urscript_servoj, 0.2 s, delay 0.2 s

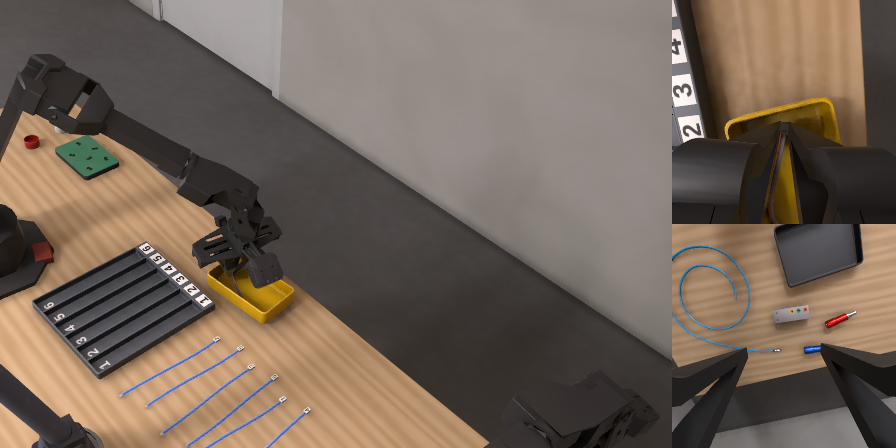R joints 0 -4 99 1 86 4, 394 -468 198, -2 2 -100, 7 100 1, 66. L joints 44 28 92 -9 69 -47, 388 196 20, 1 19 -98, 100 -7 -1, 6. Camera -147 -652 1039, 50 55 -66, 79 -61 8
servoj([-0.0045, -0.0625, 1.7322, 0.0160, 1.4963, 0.0646]) # right
rq_move(0) # right
servoj([0.7653, 0.4806, 1.6001, -0.1565, 1.1968, -0.8137]) # left
rq_move(232) # left

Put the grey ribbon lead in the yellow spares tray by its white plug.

servoj([0.7653, 0.4889, 1.5929, -0.1459, 1.2081, -0.7545]) # left
rq_move(255) # left
